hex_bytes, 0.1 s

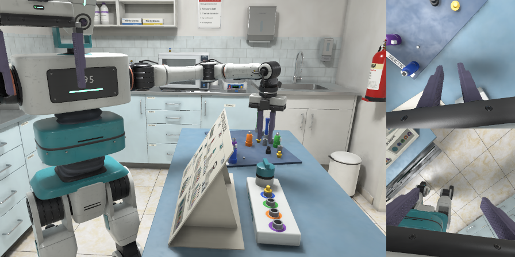R -310 90 593, 0 100 0, -79 0 -62, 128. L 283 352 1022, 3 100 5, 87 0 -50, 30. Base. Camera 495, 0 30 95, 100 -1 0

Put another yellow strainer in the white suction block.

80080080080080080000091D7A78307FE8077C4C4B800800800
